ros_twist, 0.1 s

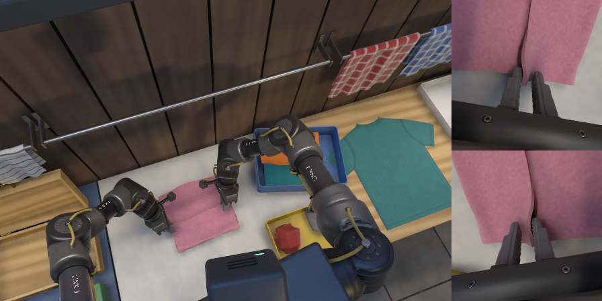R 422 -134 29, -32 21 -92, 94 -2 -33, 17. L 429 83 29, -33 -23 -91, -94 3 33, 16. Camera 111 13 1284, 37 -18 -91, -42 -91 0

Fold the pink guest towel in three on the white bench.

right_twist: {linear: {x: 0.023, y: -0.005, z: -0.006}, angular: {x: 0.05, y: -0.11, z: 0.01}}
right_gripper: {position: 0.024}
left_twist: {linear: {x: 0.021, y: -0.005, z: 0.011}, angular: {x: -0.01, y: -0.23, z: -0.01}}
left_gripper: {position: 0.024}
